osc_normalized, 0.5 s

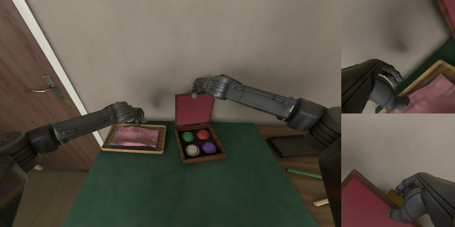R 688 -128 262, 43 7 -90, 88 15 44, 26, tips 12 20 104, 20 58 105, 6 58 105, -8 34 56, -18 33 50. L 626 157 123, 14 -1 -99, -99 10 -14, 30, tips 13 -18 105, 20 -61 105, 5 -61 105, -8 -33 56, -18 -32 50. Base. Head 0 41. Camera 139 0 605, 75 0 -66, 0 -100 0

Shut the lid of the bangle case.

[-0.284, -0.047, 0.001, 0.014, -0.059, -0.001, 0.37, 0.000, 0.000, 0.000, 0.000, 0.000, 0.000, 0.000, 0.000, 0.000, 0.000, 0.000, 0.000, 0.000, 0.000, 0.000, 0.000, 0.000, 0.000, 0.000, 0.000, 0.000, 0.25, 0.000, 0.000, 0.000, 0.000, 0.000, 0.000, 0.000, 0.000, 0.000, 0.000, 0.000, 0.000, 0.000, 0.000, 0.000, 0.000, 0.000, 0.000, 0.000, 0.000]
